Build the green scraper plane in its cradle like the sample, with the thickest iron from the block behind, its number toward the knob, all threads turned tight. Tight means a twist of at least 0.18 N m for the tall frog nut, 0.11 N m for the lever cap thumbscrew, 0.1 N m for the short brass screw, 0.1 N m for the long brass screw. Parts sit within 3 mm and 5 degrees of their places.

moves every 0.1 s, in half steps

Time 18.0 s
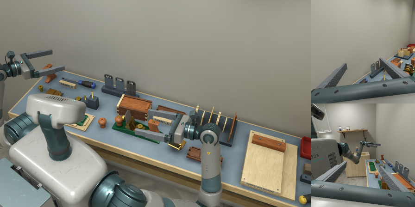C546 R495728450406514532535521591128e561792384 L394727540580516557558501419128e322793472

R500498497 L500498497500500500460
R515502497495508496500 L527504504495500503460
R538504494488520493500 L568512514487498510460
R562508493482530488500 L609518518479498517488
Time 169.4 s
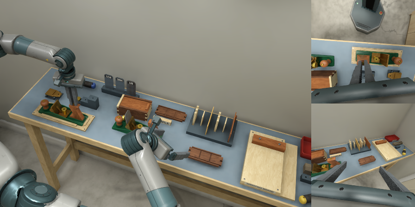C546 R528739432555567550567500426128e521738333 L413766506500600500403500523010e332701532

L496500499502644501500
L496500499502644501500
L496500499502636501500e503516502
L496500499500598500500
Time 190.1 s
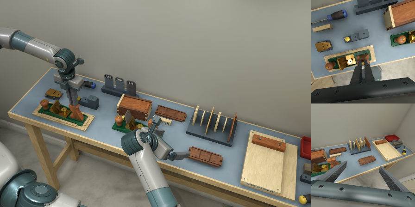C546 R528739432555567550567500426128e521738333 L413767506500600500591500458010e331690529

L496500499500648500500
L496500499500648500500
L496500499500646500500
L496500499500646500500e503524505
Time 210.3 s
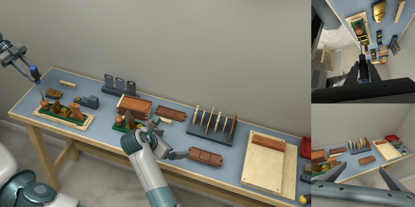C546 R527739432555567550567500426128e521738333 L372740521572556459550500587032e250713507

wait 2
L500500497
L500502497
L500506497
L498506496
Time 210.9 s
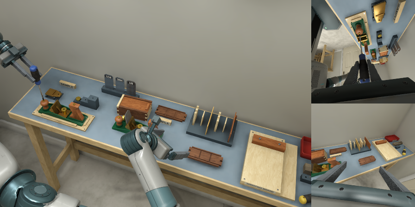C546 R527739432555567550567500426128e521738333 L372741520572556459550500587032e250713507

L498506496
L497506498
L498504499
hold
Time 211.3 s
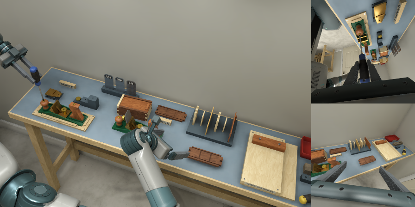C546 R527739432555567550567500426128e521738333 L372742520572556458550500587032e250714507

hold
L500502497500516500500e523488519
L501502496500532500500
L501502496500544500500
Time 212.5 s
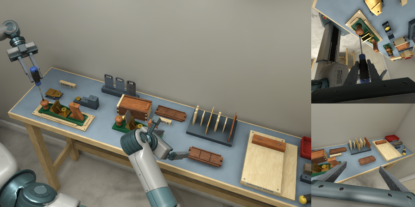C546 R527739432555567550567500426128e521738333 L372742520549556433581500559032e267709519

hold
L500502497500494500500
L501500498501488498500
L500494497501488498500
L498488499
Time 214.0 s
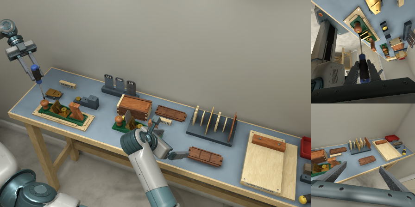C546 R527739432555567550567500426128e521738333 L375738519555556438575500566032e265708517

L608448458502472501500
L621456454500468500500
L624458453500466500500
L625460456498466499500
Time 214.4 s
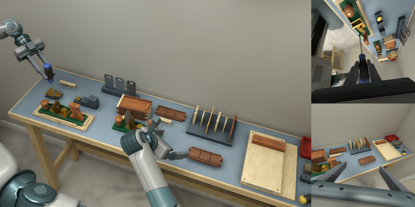C546 R527739432555567550567500426128e521738333 L394730512563557448563500577032e271702520

L622464457500466497500
L605480461500470497500
L582496468500476497500
L549504480
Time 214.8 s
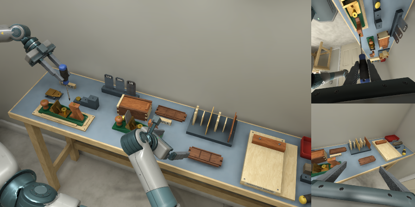C546 R527739432555567550567500426128e521738333 L412726506572557460549500587032e279696522

hold
hold
hold
hold
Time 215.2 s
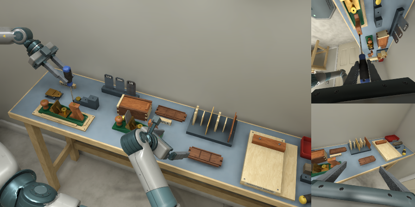C546 R527739432555567550567500426128e521738333 L415727505573556462547500588032e281695523

hold
L500502497
L500506497
L500510497
L498510499
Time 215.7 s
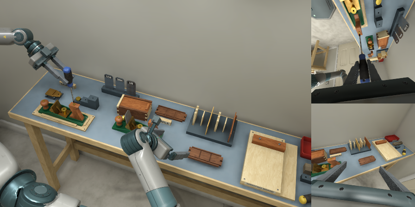C546 R527739432555567550567500426128e521738333 L415728505573556462547500588032e281695523

hold
hold
L497500498
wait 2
L498498499
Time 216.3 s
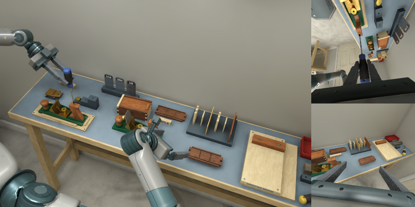C546 R527739432555567550567500426128e521738333 L415729505573556462547500588032e281696523

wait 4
L497498500
L497500500
L497502500
L497504498
L497506498
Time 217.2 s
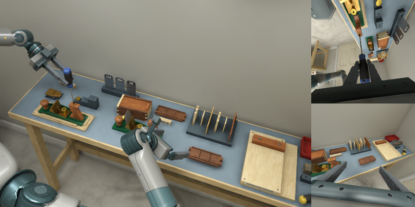C546 R527739432555567550567500426128e521738333 L415730505573556462547500588032e280696523

hold
L498504499
hold
hold
L500490497e506488499
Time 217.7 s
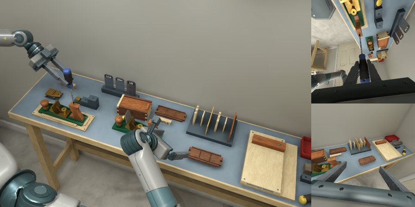C546 R527739432555567550567500426128e521738333 L414730505573556462547500588032e280697523

L500480497
L500478497
hold
hold
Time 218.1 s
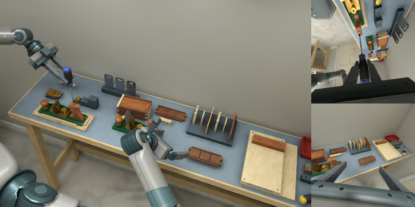C546 R527739432555567550567500426128e521738333 L415728505573557462547500588032e281694523

hold
hold
L498502499
L500508497
hold
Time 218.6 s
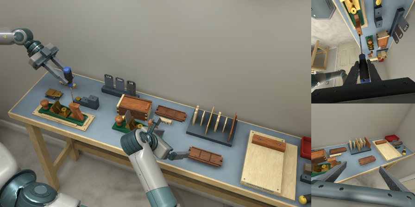C546 R527739432555567550567500426128e521738333 L415728505573556462547500588032e281695523

hold
L498500499
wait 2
L498500499
L498502499
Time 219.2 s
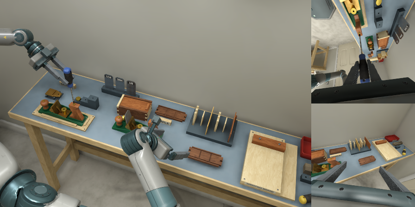C546 R527739432555567550567500426128e521738333 L415729505573556462547500588032e281695523

L498504499
L498506499
L497508498
L497508498
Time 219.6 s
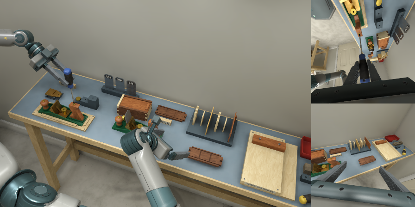C546 R527739432555567550567500426128e521738333 L415730505573556462547500588032e281695523

hold
hold
L498502499500514500500
L498502496499530502500
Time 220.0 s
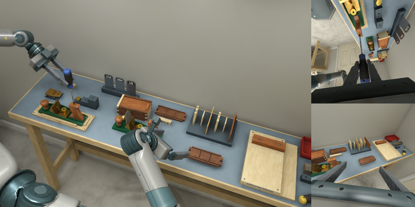C546 R527739432555567550567500426128e521738333 L415731505572556459549500587032e281696523

L498502496499544502500
L497504495500548500500
L496504492501550498500
L496504492501548498500
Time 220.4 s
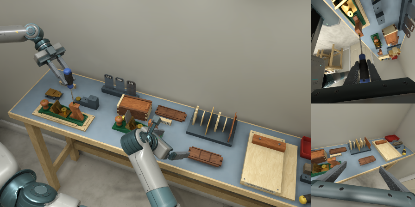C546 R527739432555567550567500426128e521738333 L414731505561556444567500574032e290699527

L496502492501536498500
hold
hold
hold
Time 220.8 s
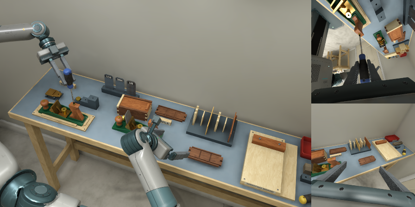C546 R527739432555567550567500426128e521738333 L414731504553556436577500563032e296700529

hold
L497502498500504500500
hold
hold
hold
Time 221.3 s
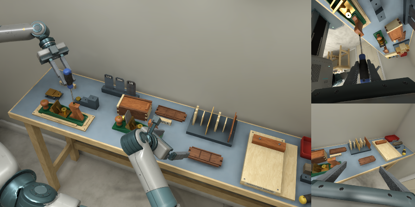C546 R527739432555567550567500426128e521738333 L414731504552556436578500563032e296700529

L500502497500496500500
L500500497500488500500
L500494497
L498488499502492501500
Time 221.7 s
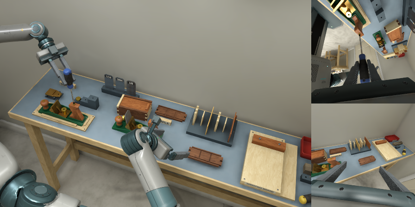C546 R527739432555567550567500426128e521738333 L414731504555556438575500566032e294700528

L498486499
hold
hold
hold
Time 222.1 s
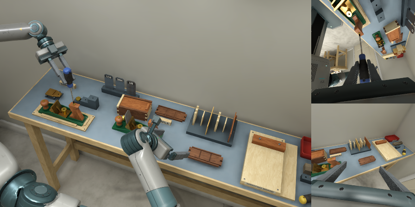C546 R527739432555567550567500426128e521738333 L414729504555557439574500567032e294699528

hold
L498466506502498504500
L498442516504498511500
L497462533510498523500
L498508547514496534500
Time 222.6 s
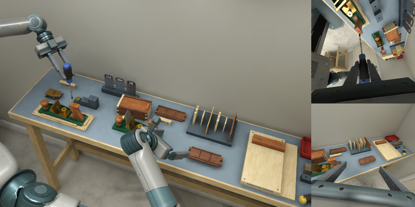C546 R527739432555567550567500426128e521738333 L414723507553561441573502568032e296694528

L498550560517496539500e563458502
L496570566520494542500
L493576569522492543500
L493578569525492543500
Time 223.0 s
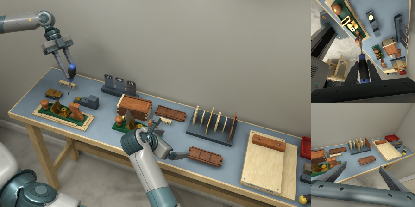C546 R527739432555567550567500426128e521738333 L414733517539577449570512570032e306688528

L493576569525492543500
L493576569525492543500
L493574569525490543500
L493572569526490541500
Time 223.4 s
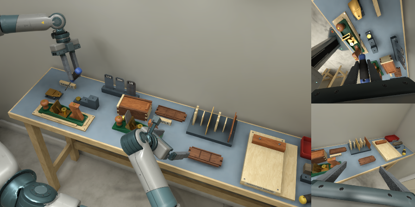C546 R527739432555567550567500426128e521738333 L413746529520590461563518576032e318685528

L492570571526490541500
L492566571527492540500
L492562571528490538500
L494558572530490537500
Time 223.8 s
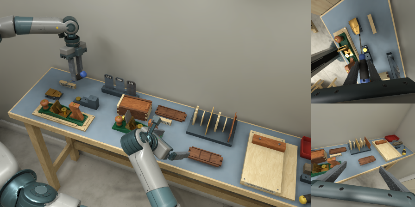C546 R527739432555567550567500426128e521738333 L413757540501597475554520582032e332683527

L494556572530490537500
L492554571531490538500
L492554571532490536500
L492554571532490536500
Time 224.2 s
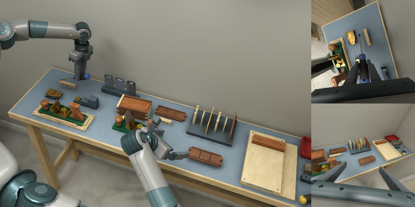C546 R527739432555567550567500426128e521738333 L412765551483598489546517587032e347685525

L494560572534490535500e599552485
L492568571534490535500e599568485
L495580570535492533500e597588485
L493592566533492532500e592608484
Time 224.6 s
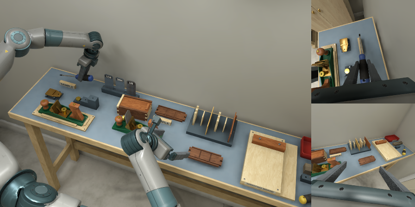C546 R528739432555567550567500426128e521738333 L412775563465593505538509592032e362694522

L494596552527494524500e577604484
L495590535519496515500
L496562517511498509500
L495532506
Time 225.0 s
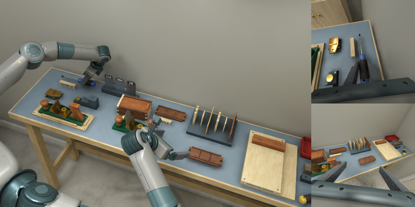C546 R528739432555567550567500426128e521738333 L411792572452586517534501594032e372708520

hold
hold
hold
hold
hold
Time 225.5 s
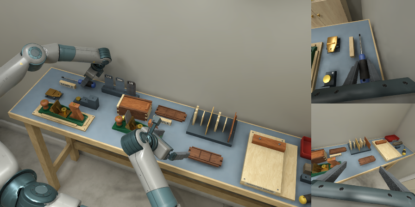C546 R528739432555567550567500426128e521738333 L411793572451585517534500594032e373709520

hold
L496498499
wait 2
L497502498
L497506498
L497510498
L496512499
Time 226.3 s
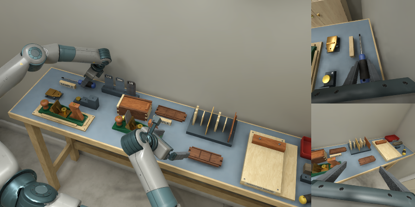C546 R528739432555567550567500426128e521738333 L411794572451585517534500594032e373710520

hold
L497498498
hold
hold
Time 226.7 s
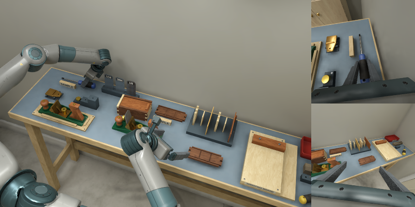C546 R527739432555567550567500426128e521738333 L411795572451585518534500594032e373710520

hold
hold
hold
L496498499500500500512
hold
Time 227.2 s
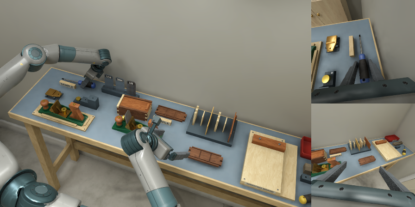C546 R528739432555567550567500426128e521738333 L411795572451585518534500594044e373710520

hold
hold
L516466493
L535432485
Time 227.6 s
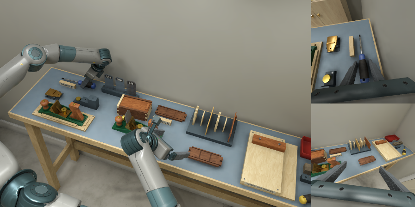C546 R527739432555567550567500426128e521738333 L412793571451585517534500594044e373710520

L549402470499500494500
L547396458497500490500
L525418443493500479500
L501444429489500468496
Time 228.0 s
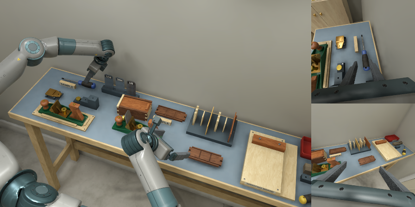C546 R528739431555567550567500426128e521738333 L419778564457589516534500594042e374700518

L477472417486500460500
L463488409482500455500
L456496401480500451500
L453500398480500451500
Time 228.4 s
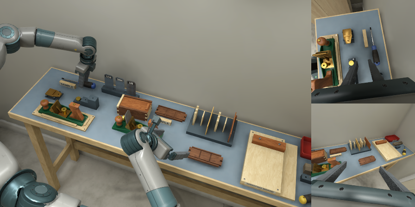C546 R527739432555567550567500426128e521738333 L414776550480598508535499594040e350690525

L458514408482498455500
L465532426485498465500
L476536450489498476500
L488526473493500487500
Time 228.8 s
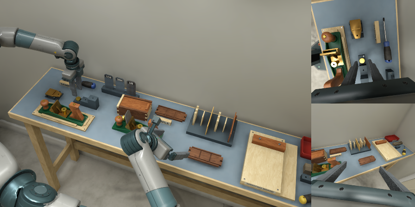C546 R527739432555567550567500426128e521738333 L409780539499600501534499594040e328691530

hold
hold
hold
hold
L498520499e512508502
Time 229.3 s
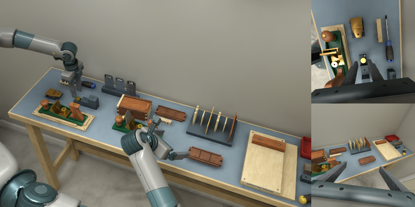C546 R527739432555567550567500426128e521738333 L409781538500600500534500594040e326692530

L498540499e513514503
L498548499e515520504
L498542499
L497532500
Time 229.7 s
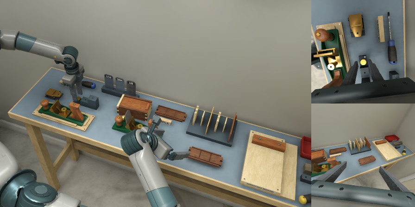C546 R528739432555567550567500426128e521738333 L409787538500600500534500594040e328694531

L498526499
L498516499
hold
hold
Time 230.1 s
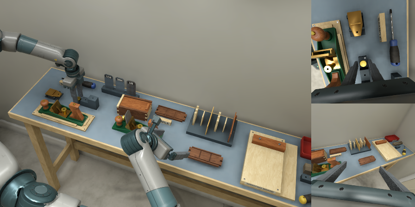C546 R527739432555567550567500426128e521738333 L409791538500600500534500594040e328696531

L496500499500500500460
hold
hold
hold
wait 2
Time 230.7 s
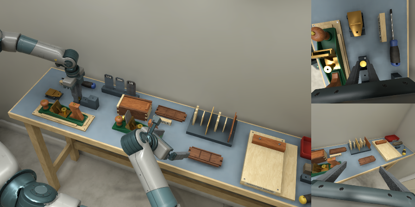C546 R527739432555567550567500426128e521738333 L409791538500600500534500594025e328696531

L497468500
L492436501500502500500
L474414507500506500500
L452416513500512500500
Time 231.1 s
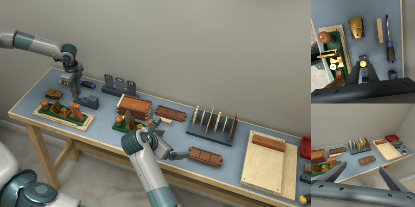C546 R528739432555567550567500426128e521738333 L407782539500600500536500593025e326693530

L423440523500520500500
L402466529500524500500
L388484534500528500500
L388494534499528502500
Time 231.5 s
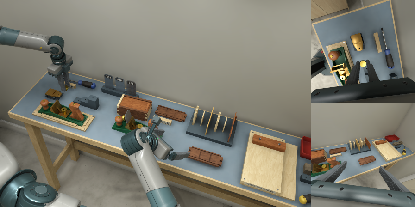C546 R527739432555567550567500426128e521738333 L392776544501600500548500588025e311691529

L405508526499524502500
L428520519499518502500e445516495
L457522512500512500500
hold
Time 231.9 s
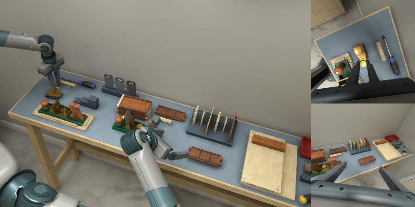C546 R527739432555567550567500426128e521738333 L381778547500600499557500582025e300694528

hold
hold
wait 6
L501514498
L502528497
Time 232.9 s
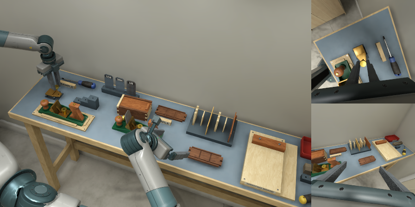C546 R527739432555567550567500426128e521738333 L381780547500600500557500582025e299694528

L502538497
L501536496
L500530497
L498520499
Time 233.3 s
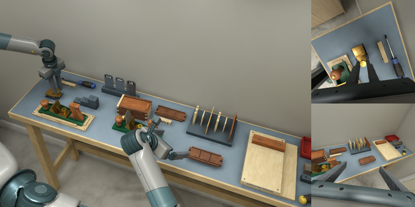C546 R527739432555567550567500426128e521738333 L381786547500600500557500582025e300697529

L498512499
hold
hold
hold
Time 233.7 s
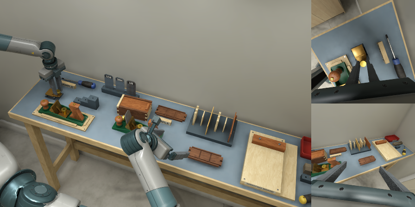C546 R527739432555567550567500426128e521738333 L381787547500600500557500582025e301698530

hold
hold
L498500499
L498502499
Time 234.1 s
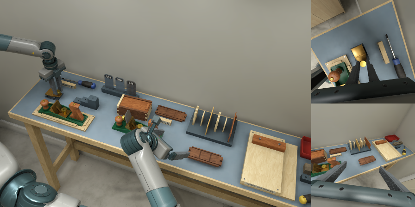C546 R527739432555567550567500426128e521738333 L381787547500600500557500582025e301698530

hold
hold
hold
L498500499502546501500
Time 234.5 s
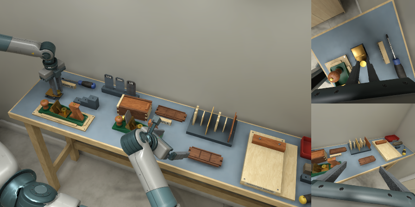C546 R527739432555567550567500426128e521738333 L381788547500600500557500582025e301698530

L498502499502590501500e506506502
L498502499502626501500
L498502499500640500500
L498502499500644500500e500514503
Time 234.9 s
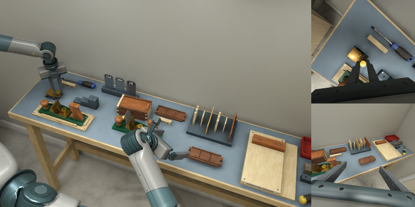C546 R527739432555567550567500426128e521738333 L381788547500600500589500546025e301699530

L498502499500646500500
L498502499501646498500
L498502499501646498500e499510502
L498502499500646500500
